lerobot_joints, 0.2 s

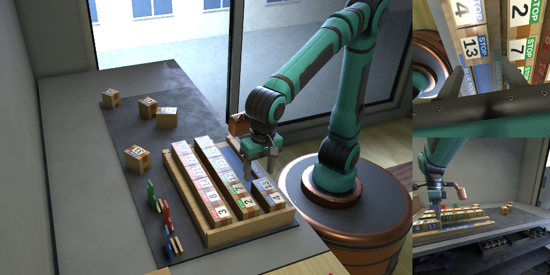R joints -45 1 106 0 73 112, 480 427 114, 0 0 -100, 92 40 0, 66. Camera 676 1324 852, -4 -83 -56, -100 5 0
{"j1.pos": -45.0, "j2.pos": 1.2, "j3.pos": 105.6, "j4.pos": 0.3, "j5.pos": 73.2, "j6.pos": 111.6, "grip.pos": 60}

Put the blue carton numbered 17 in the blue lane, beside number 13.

{"j1.pos": -38.6, "j2.pos": 0.2, "j3.pos": 106.7, "j4.pos": 0.2, "j5.pos": 73.0, "j6.pos": 97.2, "grip.pos": 60}
